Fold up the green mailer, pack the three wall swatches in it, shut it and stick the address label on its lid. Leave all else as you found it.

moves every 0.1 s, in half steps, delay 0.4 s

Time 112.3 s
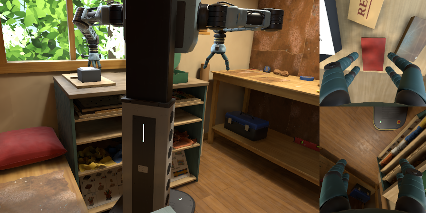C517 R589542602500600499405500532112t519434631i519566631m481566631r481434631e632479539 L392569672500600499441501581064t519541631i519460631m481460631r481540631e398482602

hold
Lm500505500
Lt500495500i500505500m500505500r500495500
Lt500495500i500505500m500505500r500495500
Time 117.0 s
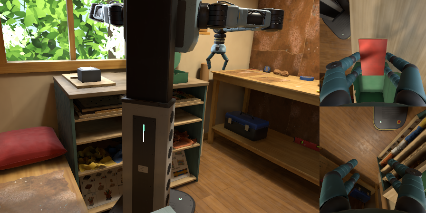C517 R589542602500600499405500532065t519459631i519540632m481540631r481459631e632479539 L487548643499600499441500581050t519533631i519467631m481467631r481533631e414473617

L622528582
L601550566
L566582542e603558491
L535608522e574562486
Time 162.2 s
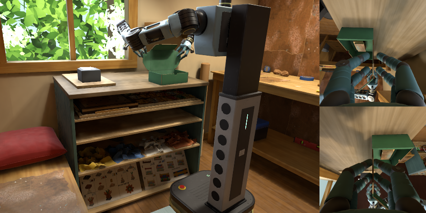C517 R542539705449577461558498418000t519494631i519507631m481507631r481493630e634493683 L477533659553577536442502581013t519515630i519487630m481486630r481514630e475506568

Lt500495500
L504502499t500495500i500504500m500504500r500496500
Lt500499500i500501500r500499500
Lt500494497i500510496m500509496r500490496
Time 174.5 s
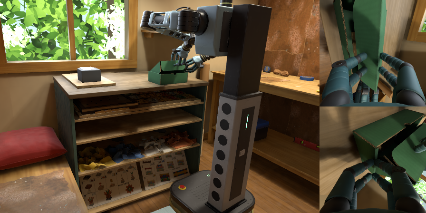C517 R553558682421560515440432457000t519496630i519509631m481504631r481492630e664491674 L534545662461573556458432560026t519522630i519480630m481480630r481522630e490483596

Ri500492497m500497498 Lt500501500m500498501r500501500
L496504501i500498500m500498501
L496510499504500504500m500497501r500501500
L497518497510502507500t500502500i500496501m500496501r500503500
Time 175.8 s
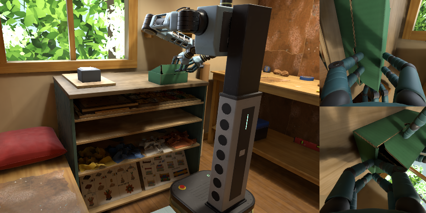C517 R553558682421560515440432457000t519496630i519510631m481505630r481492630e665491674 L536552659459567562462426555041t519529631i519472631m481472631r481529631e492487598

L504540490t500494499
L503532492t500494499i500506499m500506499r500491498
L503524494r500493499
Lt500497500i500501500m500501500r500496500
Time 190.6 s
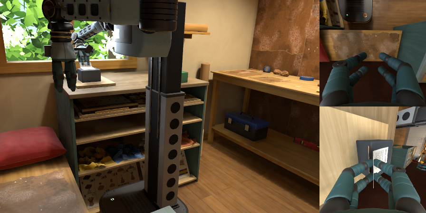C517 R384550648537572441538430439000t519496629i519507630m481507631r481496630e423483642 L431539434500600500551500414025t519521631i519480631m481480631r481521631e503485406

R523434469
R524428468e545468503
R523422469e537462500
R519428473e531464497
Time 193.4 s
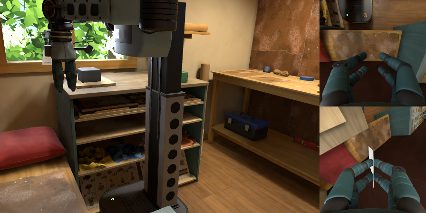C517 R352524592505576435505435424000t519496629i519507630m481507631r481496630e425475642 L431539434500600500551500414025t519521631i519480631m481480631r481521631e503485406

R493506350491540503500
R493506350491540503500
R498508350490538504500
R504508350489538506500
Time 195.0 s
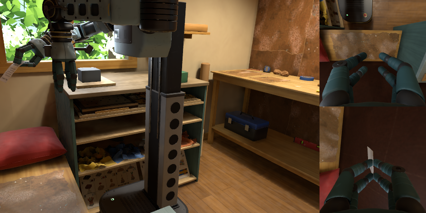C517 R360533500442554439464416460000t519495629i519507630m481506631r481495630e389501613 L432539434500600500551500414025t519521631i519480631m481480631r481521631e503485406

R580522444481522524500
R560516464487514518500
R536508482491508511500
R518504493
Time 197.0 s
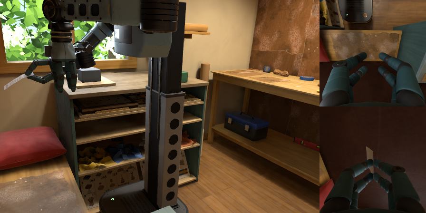C517 R382539477416524451479403488000t519495629i519507630m481506631r481495630e394531572 L432539433500600500551500414025t519521631i519480631m481480631r481521631e503485406

Rt500506498i500485492r500514493 B449524449
B445527445
B444527445
B448525448
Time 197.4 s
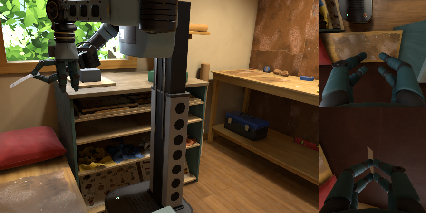C517 R387540484414524456478403489000t519495629i519507630m481506631r481495630e403531577 L434540438500600500546500411025t519521631i519480631m481480631r481521631e505485406

B455521455
B465517465
B477511477
B491504489
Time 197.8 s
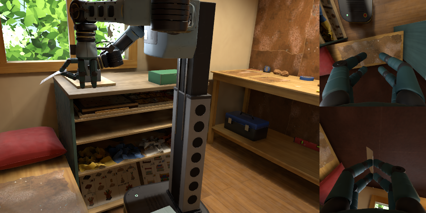C517 R407539502408524470477403493000t519495630i519507630m481506631r481495630e435531591 L446539449500600500531500405025t519521631i519480631m481480631r481521631e509485406

B498498494
B498495489
B495493478
B492491469
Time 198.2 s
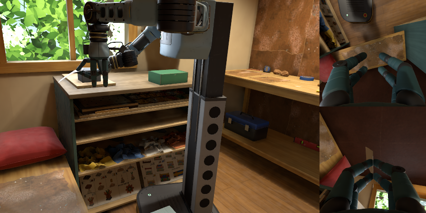C517 R420539511405524478477403495000t519495630i519507630m481506631r481495630e459531598 L454539454500600500522501403025t519521631i519480631m481480631r481521631e512485406

B489488461
B486485453
B485483445
B484482438
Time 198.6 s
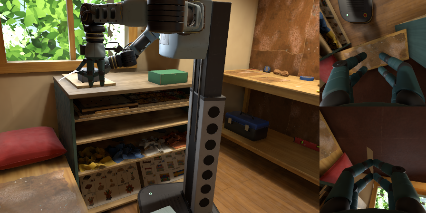C517 R418540518405524483476403496000t519495630i519507630m481506631r481495630e462531603 L449540460500600501518500402025t519521631i519480631m481480631r481521631e509485409

B482480432
B480478427
B478477423
B478476419
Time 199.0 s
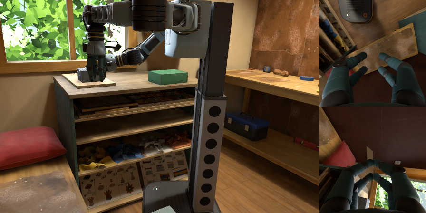C517 R422539543403524496476403499000t519495630i519507630m481506631r481495630e476531619 L445539481500600501504501400025t519521631i519480631m481480631r481521631e497485421

R504498501 B477475416
B476475414
B476475414
B476475414
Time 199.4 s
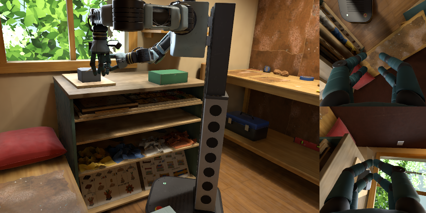C517 R433539578404524517476403504000t519495630i519507630m481506631r481495630e501531640 L443539512500600500483500402025t519521631i519480631m481480631r481521631e481485442

B477475415
B477475416
B478476420
B479477424
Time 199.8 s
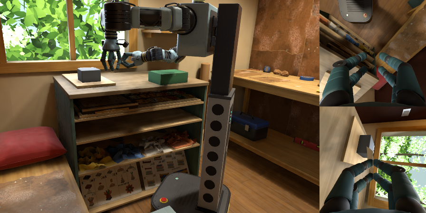C517 R455539614412524540478403510000t519495630i519507630m481506631r481495630e536531657 L448539549500600500459500409025t519521631i519480631m481480631r481521631e468485470

B481479429
B482480434
B484482440
B486484447
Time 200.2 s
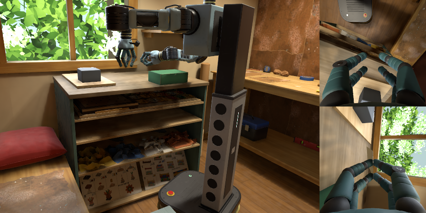C517 R484539643423524560481403515000t519495630i519507630m481506631r481495630e573531666 L462539581500600500438500421025t519521631i519480631m481480631r481521631e462485501

B488487455
B490489463
B492491471
B495494480
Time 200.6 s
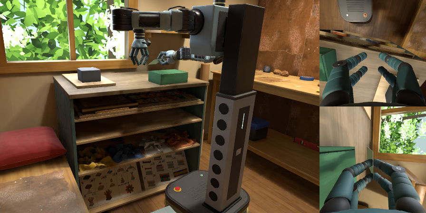C517 R511539660436524573484403518000t519495630i519507630m481506631r481495630e604531666 L478539604500600500425500434025t519521631i519480631m481480631r481521631e463485526

B498497490
hold
hold
hold
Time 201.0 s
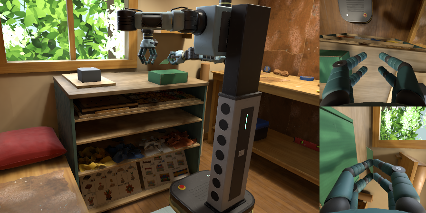C517 R527539667444524579486403519000t519495630i519507630m481506631r481495630e622531664 L488539614500600500419500442025t519521631i519480631m481480631r481521631e466485540

hold
hold
hold
hold
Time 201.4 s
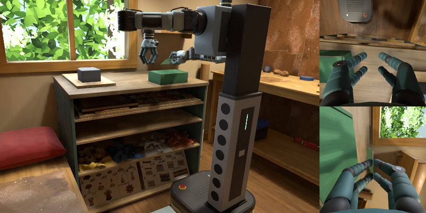C517 R528539668445524580486403520000t519495630i519507630m481506631r481495630e625531663 L489540615500600500418500443025t519521631i519480631m481480631r481521631e467485542

hold
R500514489503500503500 L507500521499500499500t500496500i500505500m500505500r500495500
R497530477504502504500 L512502547496500499500
R495552466507504504500 L521506584493502496500t500496500i500505500m500505500r500495500
R495566463 L525510613492502494500t500496500i500505500m500505500r500495500
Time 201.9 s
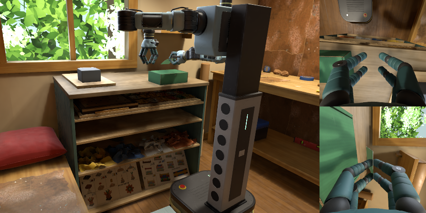C517 R528539668444524580486403520000t519495630i519507630m481506631r481495630e625531663 L489539615500600500418500443025t519521631i519480631m481480631r481521631e467485542

R497562469499502499500 L530512633490502493500t500496500i500505500m500505500r500495500
R502550479487500493500 L533512642490502493500t500496500i500505500m500505500r500495500
R504534487477500486500e496504496 L538510642492502494500t500496500i500504500m500504500r500495500
R504522493468500481500e496498501 L544510639492502494500t500499500i500502499m500501499r500498499
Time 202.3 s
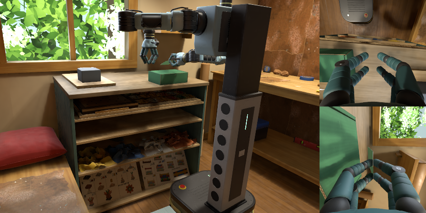C517 R528543666445522581488402518000t519495630i519507630m481506631r481495630e623533661 L490540621502600498418500443017t519517631i519484631m481484631r481517631e467486549

R504514496462500476500e493496504 L560512626t500496498i500508497m500508497r500492497
R503510497461500474500e491496503 L580512612496500499500t500498500i500501500m500501500r500499500
R503506497466500477500 L601514597500500500500t500496499i500506498m500506498r500494498
R501504496475500483500 L610514586t500493497i500511495m500511495r500489495
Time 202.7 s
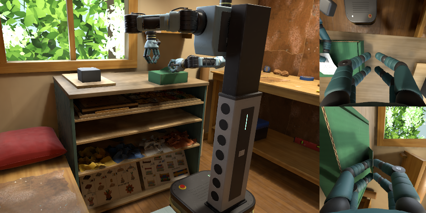C517 R527552662447526580485404522000t519495630i519507630m481506631r481495630e622536657 L494542643506599491417500444007t519512631i519489631m481489631r481511631e472487573

R501502496485500490500 L590522563t500502501i500498501m500498501r500501501
L563530542t500502502r500503502e556508543
R501500499496500499500 L541546524r500503501
L532556519i500497501
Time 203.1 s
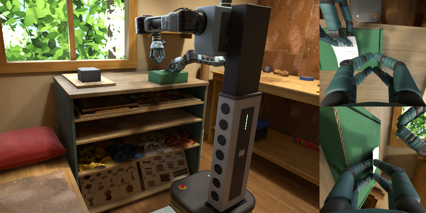C517 R528555661452549573473413540000t519495630i519507630m481506631r481495630e621535657 L505544662508599487417499444000t519509630i519493630m481492630r481508630e485488593

L524556513r500501500
L517546509
L508532503
L503520500
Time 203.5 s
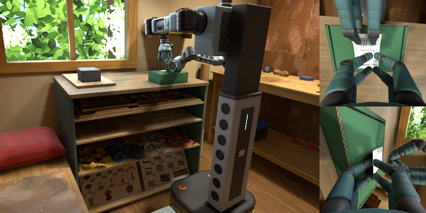C517 R528556661454556569469417546000t519495630i519507630m481506631r481495630e620535657 L517549671508599488417500444002t519510631i519492630m481491631r481508631e496490602

L501512499
Lt500499499
hold
Lm500499501r500501501
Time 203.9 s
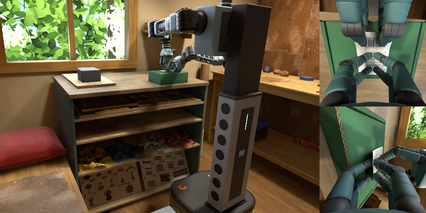C517 R528556661454556569469417547000t519495630i519507630m481506631r481495630e620535657 L520556673508599488417500444003t519510632i519491631m481491631r481509631e500494604

hold
hold
R500498497t500503499i500492497m500489494r500507497 Lm500498501
R501496496t500501500i500501500m500501500r500501500
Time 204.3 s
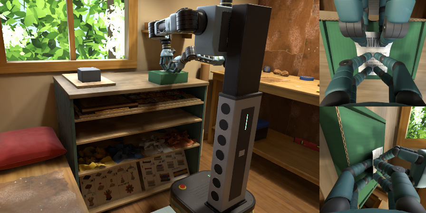C517 R528556661454556569469417547000t519495630i519506630m481506630r481495630e620535657 L520557673507599489417500444003t519509631i519491631m481491630r481509630e500494605

R501494496t500498500i500502500m500502500r500498500 Lt500500501
R501492496t500496500i500504500m500504500r500496500 Li500499501m500497502
R503492494t500493500i500506500m500506500r500493500 Lt500501501
R507492490t500493500i500505500r500493499 Lr500501502
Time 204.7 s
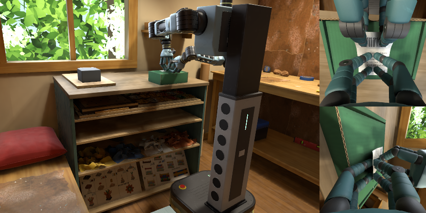C517 R528556661454556569469417547000t519495630i519507630m481506631r481495630e620535657 L520557673507599489417500444002t519509631i519491631m481492630r481509631e500494605

R513492479t500495499r500494499
R520492469t500497499 Lm500496502
R527492459i500501501
R529494455m500499500r500501499
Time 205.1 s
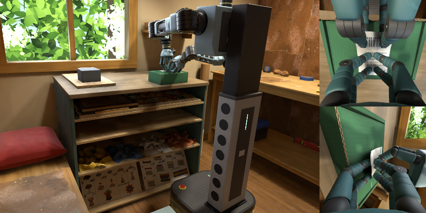C517 R528555661454556569469417547004t518489631i519510630m481510631r481490631e620535657 L520557673507599489417500444003t519509631i519490631m481492631r481510631e500494605

R530496454503500500500t500504499i500494498m500493498r500508497 Lm500495502r500504502
R530500451504500501500t500509497i500487495m500486495r500515495e506508492 Lm500495502r500505502
R532508449506500503500t500513495i500482491m500482491r500519492e507510490
R536520445507500504500t500509497i500488494m500488494r500511496e511512486 Lm500495502r500506502
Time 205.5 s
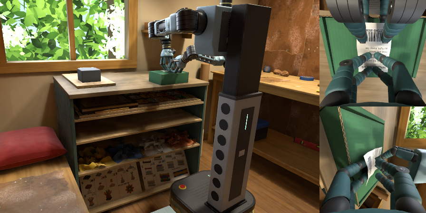C517 R530554658454556569470417547013t518484631i519513630m481514631r481483631e621536657 L520557673507599489417500444004t519510632i519490632m481492631r481507631e500494604

R532548452507500504500t500503500i500496499m500493497r500505499e519516482 L500510494504500504500
R521572468507500504500t500500501i500499500m500496499r500501500e520516480 L501510493510500507500m500494502r500507502
R504572493t500498501i500501501m500499500r500499501 L503512489518500513500
R491556514t500497501i500502501m500501500r500498501 L506512483523500514500r500508502
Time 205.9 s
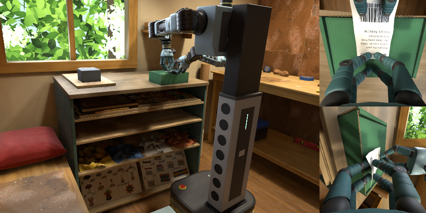C517 R535554650453554570470416545000t518490628i519505628m481506629r481493628e622537655 L520557673507599490417500444004t519510632i519490632m481492631r481507631e500494605

R484534524i500503501m500502500 L513510473518500513500m500493502
R483516525t500498501i500504502m500503501r500499500 L520510466
Rt500497501i500507502m500507502r500496501 L524510459r500506502
R494500508t500498501i500506502 L527510456500500500500
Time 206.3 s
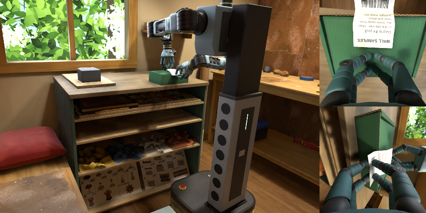C517 R539563645452550572473413542000t519490630i519506628m481506629r481491629e625540652 L520557673503600495417500444004t519510632i519490632m481492631r481508631e497494603

Ri500506502m500506502 L526510458t500501500m500498501r500503501e483500486
Ri500507502m500507502 L522508465t500507500i500493500m500493501r500508501
Ri500508502m500508502 L514500477t500516500i500484500m500484500r500516500
Ri500509503m500509503 L504492490t500517499i500482499m500483499r500518499
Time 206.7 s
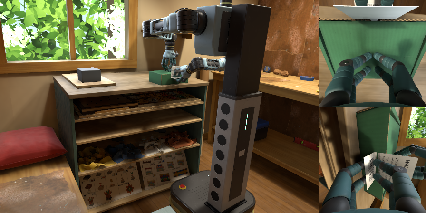C517 R536567648452550572472413542005t519487630i519508629m481508629r481489630e625540652 L522558669497600504417500444002t518509631i519491631m481488632r481512632e492493599

Ri500509503m500509503 L497488503t500515499i500484499m500484499r500516499
Ri500506502 L490486513t500503500i500495500m500494499r500506499
Ri500502500m500502500 L489488517t500497501i500502501m500503500r500496500
Ri500498499m500499499 L486492520m500507500r500493500
